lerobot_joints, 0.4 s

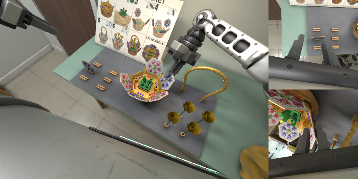R joints 67 11 -73 57 -79 101 19, 428 -18 107, -57 27 -78, 31 -81 -50, 16. L joints 105 108 -96 121 -82 65 -13, 370 415 257, 52 -24 -82, -42 -91 0, 40. Torso joints 428. Base. Head 19 60. Camera 103 21 504, 47 16 -87, 32 -95 0
{"right_j1.pos": 66.9, "right_j2.pos": 10.6, "right_j3.pos": -73.0, "right_j4.pos": 56.9, "right_j5.pos": -79.1, "right_j6.pos": 101.2, "right_j7.pos": 18.5, "right_grip.pos": 15, "left_j1.pos": 105.3, "left_j2.pos": 107.9, "left_j3.pos": -96.3, "left_j4.pos": 120.8, "left_j5.pos": -82.3, "left_j6.pos": 65.0, "left_j7.pos": -13.0, "left_grip.pos": 37, "t1.pos": 428.3, "forward.pos": 0.0, "left.pos": 0.0, "turn_left.pos": 0.0, "pan.pos": 18.9, "tilt.pos": 60.2}

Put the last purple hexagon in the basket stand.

{"right_j1.pos": 71.0, "right_j2.pos": 12.6, "right_j3.pos": -71.6, "right_j4.pos": 56.7, "right_j5.pos": -77.9, "right_j6.pos": 104.4, "right_j7.pos": 18.3, "right_grip.pos": 15, "left_j1.pos": 103.7, "left_j2.pos": 104.8, "left_j3.pos": -99.5, "left_j4.pos": 116.5, "left_j5.pos": -77.9, "left_j6.pos": 63.2, "left_j7.pos": -25.1, "left_grip.pos": 15, "t1.pos": 428.3, "forward.pos": -0.2, "left.pos": 0.0, "turn_left.pos": 0.0, "pan.pos": 18.9, "tilt.pos": 60.1}
